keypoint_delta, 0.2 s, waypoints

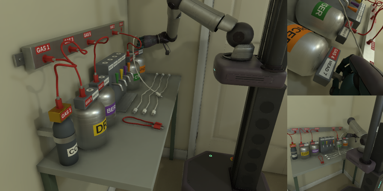R -45 289 1425, -84 26 48, -50 0 -87, 0, tips 17 38 103, 17 62 110, 6 45 63, -10 43 56, -22 42 51. Base. Camera 508, 0 41 91, 100 0 0

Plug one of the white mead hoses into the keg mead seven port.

R498496506503499504507499512t500511495i504481488m500500501r500500500l500500500
